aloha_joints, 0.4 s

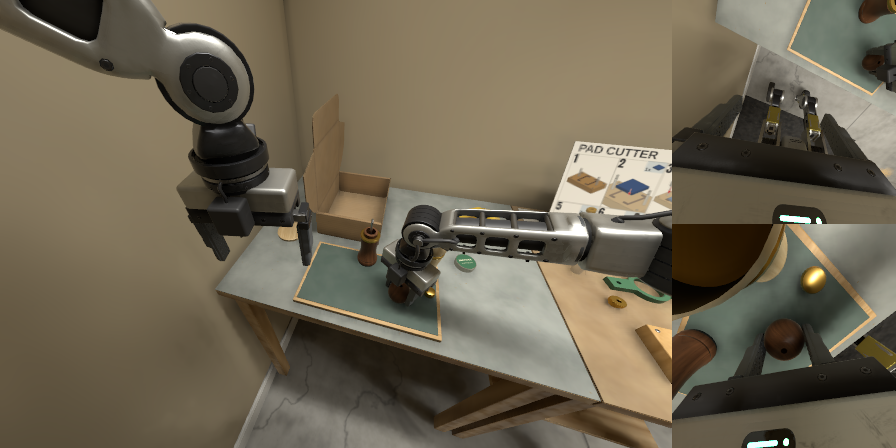R joints 78 34 -101 100 -104 74 -62, 418 -125 32, 0 0 -100, -77 -64 0, 50. L joints 157 20 -143 126 142 -53 56, 320 121 268, 0 0 -100, 0 -100 0, 110. Torso joints 449. Base. Camera 123 6 508, 74 5 -67, 7 -100 0
[2.739, 0.348, -2.490, 2.195, 2.483, -0.922, 0.980, 1.00, 1.353, 0.602, -1.765, 1.744, -1.807, 1.296, -1.077, 0.46, 0.449, 0.000, 0.000, 0.000]

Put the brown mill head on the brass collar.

[2.739, 0.349, -2.491, 2.196, 2.483, -0.922, 0.980, 1.00, 1.380, 0.611, -1.750, 1.767, -1.784, 1.323, -1.073, 0.37, 0.449, 0.000, 0.000, 0.000]
